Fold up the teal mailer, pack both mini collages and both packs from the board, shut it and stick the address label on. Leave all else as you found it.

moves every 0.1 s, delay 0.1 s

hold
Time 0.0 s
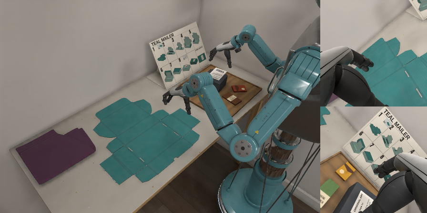C543 R582694550500600500421500562096t515488623i521606624m504606625e657686516 L519694461500600500579500438096t515512623i521394624m504394625e571675388

Re502500506
Re505500515
Re507500521
hold
hold
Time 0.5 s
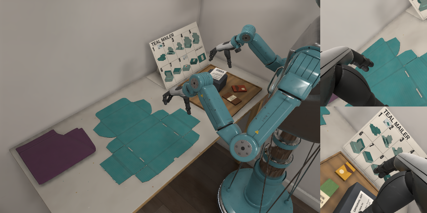C543 R582694550500600500421500562096t515488623i521606624m504606625e659686522 L519694461500600500579500438096t515512623i521394624m504394625e571675388

hold
hold
B500504500
B499511499
B499520498
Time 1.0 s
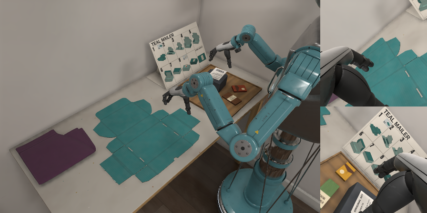C543 R581694549500600500421500562096t515488623i521606624m504606625e658686521 L518694460500600500578500438096t515512623i521394624m504394625e570675387

B498528497
B498536497
B497542496
B497549495
B497554495
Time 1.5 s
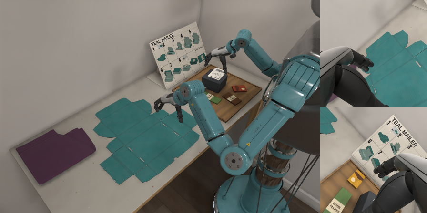C543 R570694533500600500422500563096t515488623i521606624m504606625e647686504 L506694445500600500578500437096t515512623i521394624m504394625e557675371

B497559494
B496563494
B496566494
B496569494
B496570493
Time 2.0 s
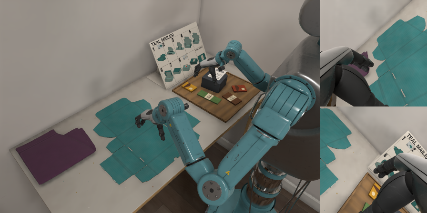C543 R552694506500600500424500565096t515488623i521606624m504606625e628686475 L485694419500600500576500435096t515512623i521394624m504394625e535675345

B496570493
B496569493
B496568494
B496566494
B496562494
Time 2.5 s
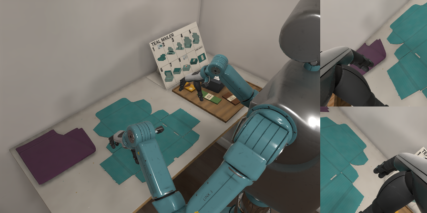C543 R531694478500600500425500567096t515488623i521606624m504606625e607686445 L463694393500600500575500433096t515512623i521394624m504394625e510675317

B496558494
B497553495
B497547496
B498540496
B498533497
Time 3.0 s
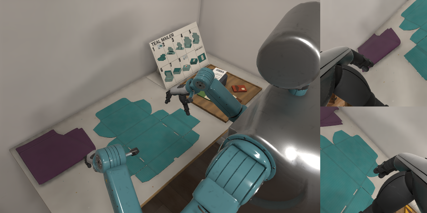C543 R515694457500600500427500568096t515488623i521606624m504606625e591686423 L445694373500600500573500432096t515512623i521394624m504394625e492675297

B498526497
B499518498
B499510499
hold
hold
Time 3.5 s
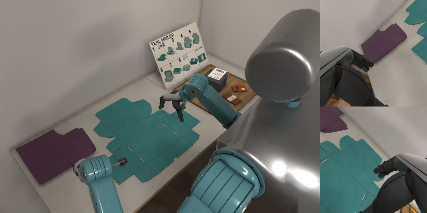C543 R511694451500600500427500568096t515488623i521606624m504606625e586686416 L440694367500600500573500431096t515512623i521394624m504394625e486675291

hold
hold
hold
R500502500 L500502500
R500507500e499507498 L500507500e499505499
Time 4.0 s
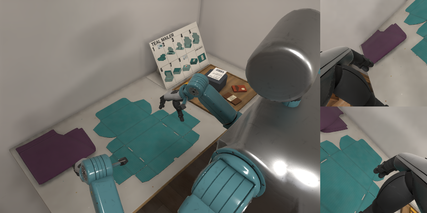C543 R511694451500600500427500568096t515488623i521606624m504606625e586686417 L440694368500600500573500432096t515512623i521394624m504394625e486675291

R500514500e497515496 L500514500e497512498
R500522500e497522495 L500522500e497518497
R500527500e500524495 L500527500e499521497
R500526500e500524496 L500526500e499521498
R500524500500500500500e499523497 L500524500e498521498
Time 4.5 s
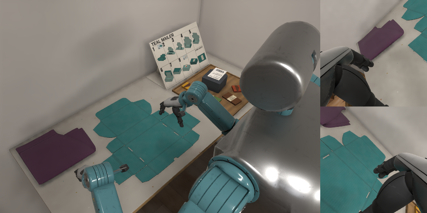C543 R511706451500600500427500568096t515488623i521606624m504606625e586697414 L440706367500600500573500432096t515512623i521394624m504394625e486684289

R499522500e497523498 L500522500e497520499
R500522500e498523498 L500522500e497521499
R500521500e498523499 L500521500e497520499
R500521500e498523498 L500521500e497520499
R500521500e497523497 L500521500e497520499
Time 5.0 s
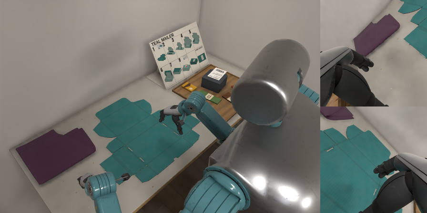C543 R511717451500600500427500568096t515488623i521606624m504606625e585709413 L440717368500600500573500431096t515512623i521394624m504394625e485695288

R500518500e496523497 L500519500e496519499
R500513500e494520498 L500513500e494516499
R500505500e495511498 Le495507499
L500500500
hold
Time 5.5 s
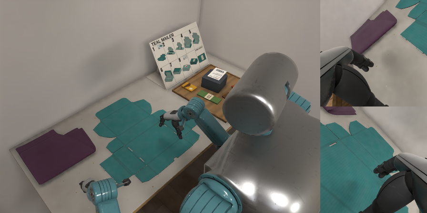C543 R511722451500600500427500568096t515488623i521606624m504606625e582716412 L440722368500600500573500432096t515512623i521394624m504394625e482701288

hold
hold
hold
Lt505497501i500497499m500499500
Lt534476501i501487494m500492499
Lt556446489i503478488m500478495
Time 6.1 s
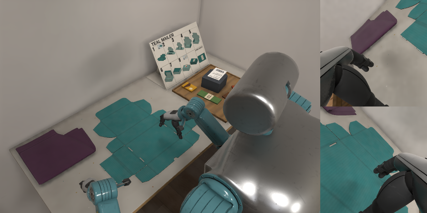C543 R511722451500600500427500568096t515488623i521606624m504606625e582716412 L440722368500600500573500431096t519510624i521392624m504393625e483701288

Lt552421468i505469477m500465486
Lt514413454i504475480m500469484
Lt485435462m500481487
Lt477465479i501494494m500490491
Lt487488494i501497496m500493493
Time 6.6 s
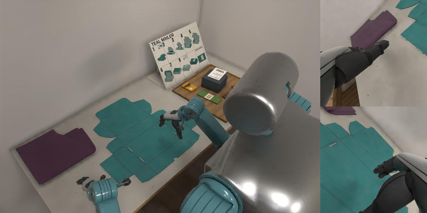C543 R511722451500600500427500568096t515488623i521606624m504606625e583716412 L440722368500600500573500432033t567404578i526359600m504353608e483701288

Lt493496499i501497496
R496500512500501500500e498498515 L505502504501505500500i501496495
R489500533498503499500e494491540 L514505512504513501500t497498499i500497497
R483501550497504498500e492484558 L521507519505520501500t501500499i500498497
R482501555497504497500e492477561 L523508522506522501500i500498497
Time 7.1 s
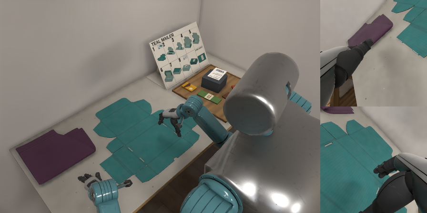C543 R508722460501600498429502570096t515488623i521606624m504606625e580713426 L444724371499600503564503423030t556396575i527356597m504347602e484701286

R482500555497505498500e493472558 L522508523506522501500t501500500i500501500
R482499555497505498500e493467554 L520508524506522501500t498499500i500501501
R481500555497505498500e491463549 L519509526506522500500t498499500
R481501556498505498500e486462539 L519509528507522500500t501500500
R482501555498505498500 L519509529507522501500t501500500
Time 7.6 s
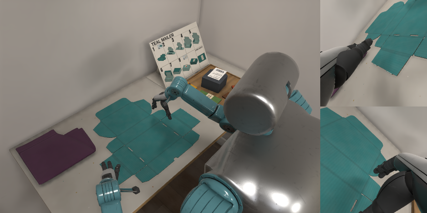C543 R499723488507599492435510576096t515488623i521606624m504606625e575695452 L455728384501599513529512405030t556396575i527356597m504347602e483701289

R482500554498504499500 L518508530506521501500t501500500
R484509546498504499500 L517508532506521501500t498499500
R488527533 L517508534506521500500
R493534518500501500500 L517508535506522500500
R497522507 L517508537506522501500
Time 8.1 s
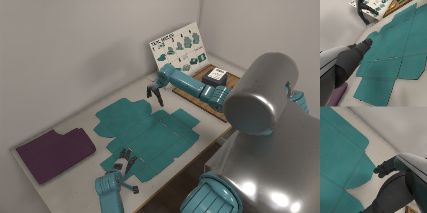C543 R492730510509599488441515579096t515488623i521606624m504606625e562678457 L465732401507597522491523403030t556396574i527357597m504347602e479703302

L518510538506521501500
L519513539506520501500t501500500
R500501499500500500500 L519520537505517501500
L518530531504511501500t499500500
L518539524502505500500t497499500
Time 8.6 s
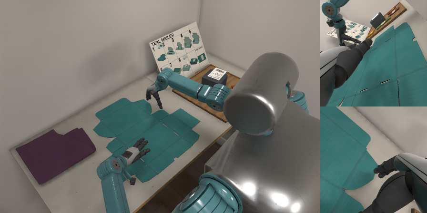C543 R491733511509599488441515579096t515488623i521606624m504606625e561678456 L475740421515595528458532415030t557397574i527357597m504347602e479706323

L518544519501502500500t499500500
L514537513t499499500
L507520506t501500500
hold
L500500500
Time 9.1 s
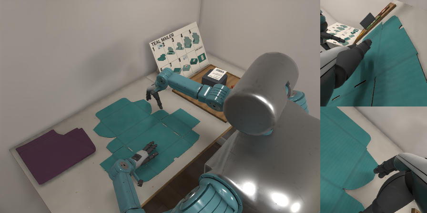C543 R491733511509599488441515579096t515488623i521606624m504606625e561678456 L481756428516594529455533417029t556396574i527357597m504347602e485709330

hold
Lt501500500
hold
L500504499t501500500
L500512498t497499500
L500519497
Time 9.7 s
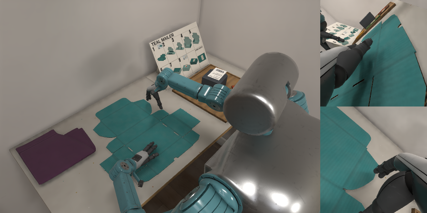C543 R491733511509599488441515579096t515488623i521606624m504606625e561678456 L481758427515594529455533417030t556396574i527357597m504347602e486709330

L499521497t501500500
L497519497t501500500
L497517496
L498516496m500504505
L500513494i499504505m500504506
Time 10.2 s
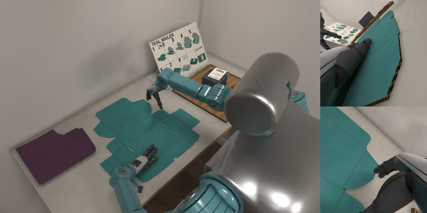C543 R492733511509599488441515579096t515488623i521606624m504606625e561678456 L481764427517593532456536418034t556395573i528352591m505341595e488710331

L503512492t501502502i499506508m500506507
L507511488i499507509m500508510
L511511483496502502500t502503503i500508510m500510512
L516511479t502503503i501507508m501508509
L519511477496503503500t501502503i502507509m503509510
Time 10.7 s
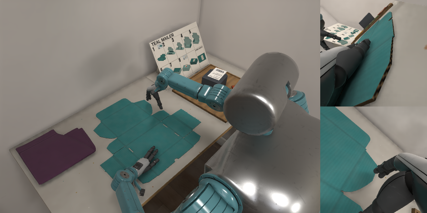C543 R491733511509599488441515579096t515488623i521606624m504606625e561678456 L484764423518593533457537418033t553395573i524353592m501342596e489712325

L521512475t502502503i503508510m504509511
L522512474495504503500t504502503i504509510
L523512474t503502503i504511512m505510512
L523512474495504504500t506504502i504511512m505511513
L522513475495504504500t504503503i504511512m505512513
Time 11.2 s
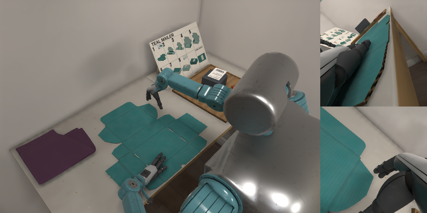C543 R491733511509599488441515579096t515488623i521606624m504606625e561678456 L494764412518593533456538418032t553395575i526354593m503343597e493714312

L520513477t506504502i504512512m505513514
L517513479495504504500i503512512m505514515
L515514482t505503502i503512512
L511514486494504504500t504502501i503512512m505514515
L508514489t504502500i503512512m505515514
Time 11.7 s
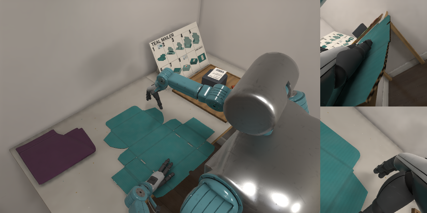C543 R491733511509599488441515579096t515488623i521606624m504606625e561678456 L500763406519592534455539419032t556397576i527355595m504345600e496714305

Lt504502500m505514514
Lt503501500i503513513m505514514
Lt503501500m505516515
Lt503501500
L504513494t501500500
R499500499 L501503496493504504500t499500500i503513513m505517516
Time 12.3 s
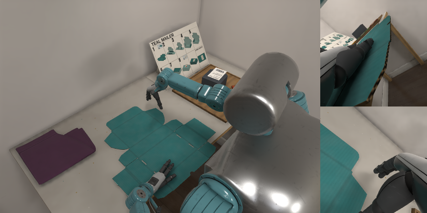C543 R491733511509599488441515579096t515488623i521606624m504606625e561678456 L501763405519592534455539419033t560398575i527356596m504345600e496714304

R499500497500501500500 L497490498i503513513
L496478499t497498500
L498470497i500507506m502512510
L506474486498507502500i499498498m501506504
L512486472499513501500i498490491m497493494
